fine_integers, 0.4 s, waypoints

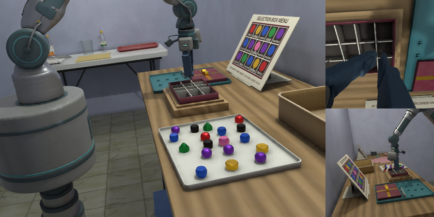R 581 -74 94, 0 3 -100, 62 78 3, 8. Base. Camera -7 -1086 376, 39 86 -33, 89 -44 -11
58094,-7414,9441,-10381,-29581,-467,800,0,0,0

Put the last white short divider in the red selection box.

63505,3941,9475,-16919,-26404,-406,900,2,20,2
